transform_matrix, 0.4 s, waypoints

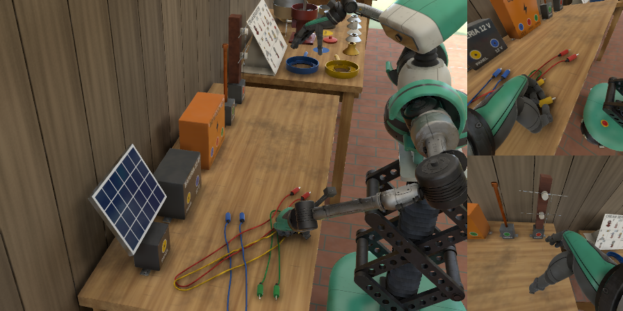R 425 -402 1083, 19 39 -90, 91 -42 0, 96, tips 15 -12 123, 21 106 124, 4 106 125, -13 107 122, -28 104 102. L 345 353 816, -27 -31 -91, -77 64 1, 3, tips 17 -33 105, 18 -58 107, 6 -44 73, -10 -41 64, -21 -39 58. Base. Camera 278 1527 1807, 18 -83 -53, -98 -22 0
right matrix: 0.379 0.906 0.188 0.425 0.817 -0.423 0.391 -0.402 0.434 0.005 -0.901 1.083; gripper: 0.096; thumb: 0.015 -0.012 0.123; index: 0.021 0.106 0.124; middle: 0.004 0.106 0.125; ring: -0.013 0.107 0.122; little: -0.028 0.104 0.102
left matrix: -0.582 -0.768 -0.266 0.345 -0.704 0.640 -0.309 0.353 0.407 0.007 -0.913 0.816; gripper: 0.003; thumb: 0.017 -0.033 0.105; index: 0.018 -0.058 0.107; middle: 0.006 -0.044 0.073; ring: -0.010 -0.041 0.064; little: -0.021 -0.039 0.058
base: 0.000 0.000 0.000

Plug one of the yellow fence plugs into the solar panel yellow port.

left matrix: -0.582 -0.768 -0.265 0.345 -0.704 0.640 -0.309 0.353 0.407 0.007 -0.913 0.817; gripper: 0.000; thumb: 0.019 -0.045 0.100; index: 0.021 -0.047 0.102; middle: 0.006 -0.044 0.068; ring: -0.010 -0.041 0.060; little: -0.020 -0.040 0.054
